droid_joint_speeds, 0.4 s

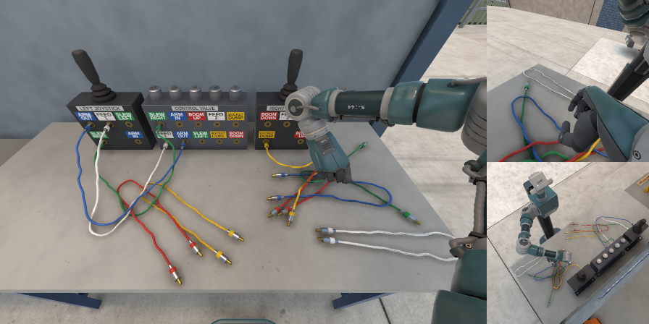R joints 111 36 -125 90 -68 113 44, 470 -267 111, 6 -44 -90, -99 -17 2, 11, tips 17 28 106, 17 65 107, 6 43 74, -10 40 66, -21 39 60. Torso joints 662. Base. Head 0 47. Camera 134 -3 523, 68 0 -73, 0 -100 0

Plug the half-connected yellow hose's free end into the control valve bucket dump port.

[-0.13, -0.03, 0.05, -0.50, 0.73, -0.09, 1.00, 0.88, 0.000, 0.000, 0.000, 0.000, 0.000, 0.000, 0.000, 0.000, 0.000, 0.000, 0.000, 0.000, 0.000, 0.000, 0.000, -0.001, 0.000, 0.000, 0.000, 0.00, 0.00]
